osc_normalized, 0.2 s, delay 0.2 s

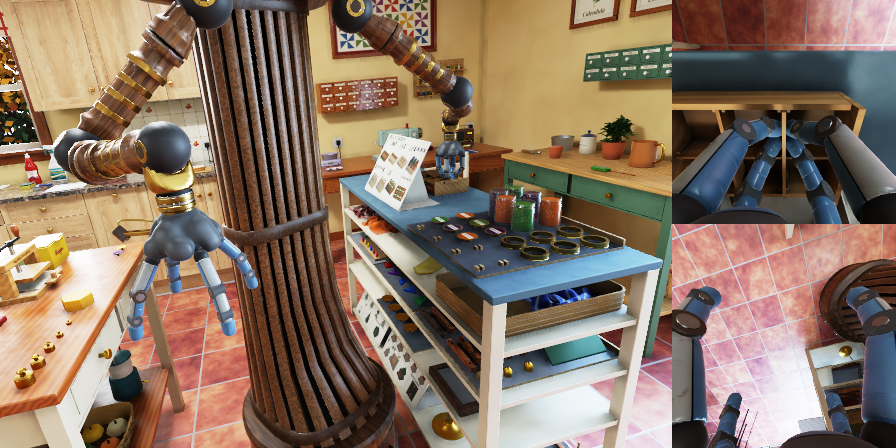R 376 -506 155, 0 0 -100, 0 100 0, 195, tips 0 -110 179, 109 0 179, 0 109 179, -109 0 179. L 24 887 52, -1 0 -100, 96 28 -1, 7, tips 0 14 178, 13 -1 179, 0 -13 178, -14 0 178. Base. Camera 1030 -733 505, -71 62 -33, 68 73 -9

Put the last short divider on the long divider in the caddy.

[0.000, 0.000, 0.000, 0.000, 0.000, 0.000, -1.00, 0.000, 0.000, 0.000, 0.000, 0.000, 0.000, 0.000, 0.000, 0.000, 0.000, 0.000, 0.000, -0.002, -0.001, -0.020, 0.000, 0.000, 0.000, 1.00, 0.000, 0.000, 0.000, 0.000, 0.000, 0.000, 0.000, 0.000, 0.000, 0.000, 0.000, 0.000, 0.000, 0.000, 0.000]
